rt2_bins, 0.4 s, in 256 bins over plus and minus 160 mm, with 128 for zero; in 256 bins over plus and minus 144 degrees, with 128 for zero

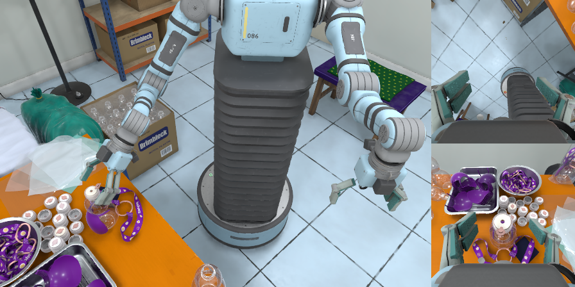R 473 -485 177, 54 -53 -66, -71 -71 0, 99. L 552 212 287, 0 0 -100, 0 -100 0, 120. Camera 988 -116 943, -68 -3 -73, -5 100 1

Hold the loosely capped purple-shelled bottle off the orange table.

0 130 125 102 118 118 128 69 128 128 128 128 128 128 0
